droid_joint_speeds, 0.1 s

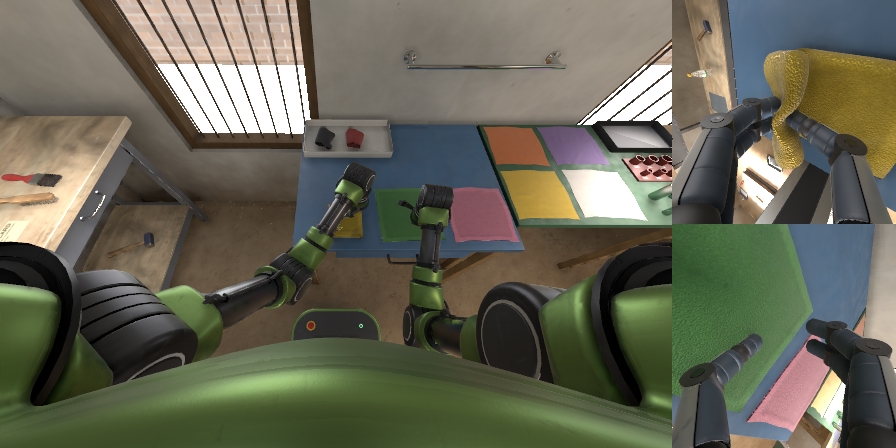R joints 9 -1 113 -1 -107 16, 542 -322 842, 64 -29 -71, 64 -30 71, 44, tips 0 -31 145, 12 30 147, -12 30 147. L joints -34 22 83 5 -102 125, 512 0 828, 0 57 -82, 0 -82 -57, 5, tips 0 10 143, 12 -12 146, -12 -12 146. Torso joints 589. Base. Head 0 63. Camera 97 -1 1575, 45 0 -89, 0 -100 0

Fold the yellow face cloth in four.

[0.00, 0.00, 0.00, 0.00, 0.00, 0.00, 0.66, 0.000, 0.000, 0.000, 0.000, 0.000, 0.000, 0.000, 0.000, 0.000, -0.18, 0.16, -0.38, -0.24, 0.10, 0.13, 1.00, 0.000, 0.000, 0.000, 0.000, 0.000, 0.000, 0.000, 0.000, 0.000, 0.000, 0.000, 0.000, 0.00, 0.00, 0.00]
